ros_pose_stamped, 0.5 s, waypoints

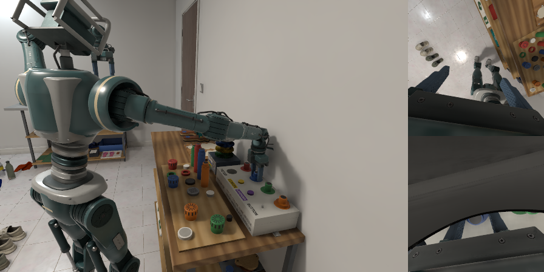R 469 -612 97, 5 -5 -100, -73 -68 0, 48. L 353 221 504, 0 0 -100, 0 -100 0, 110. Base. Camera -439 -755 583, 86 40 -32, 44 -90 5
right_pose: {position: {x: 0.4694, y: -0.6118, z: 0.0973}, orientation: {x: 0.916, y: -0.400, z: 0.033, w: 0.014}}
right_gripper: {position: 0.0476}
left_pose: {position: {x: 0.3530, y: 0.2207, z: 0.5037}, orientation: {x: 1.000, y: 0.000, z: 0.000, w: 0.000}}
left_gripper: {position: 0.1100}
base: {forward: 0.0000, left: 0.0000, turn_left: 0.000}

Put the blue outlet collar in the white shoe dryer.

right_pose: {position: {x: 0.4693, y: -0.6118, z: 0.0957}, orientation: {x: 0.915, y: -0.401, z: 0.033, w: 0.013}}
right_gripper: {position: 0.0628}
left_pose: {position: {x: 0.3530, y: 0.2207, z: 0.5038}, orientation: {x: 1.000, y: 0.000, z: 0.000, w: 0.000}}
base: {forward: 0.0003, left: 0.0002, turn_left: 0.000}
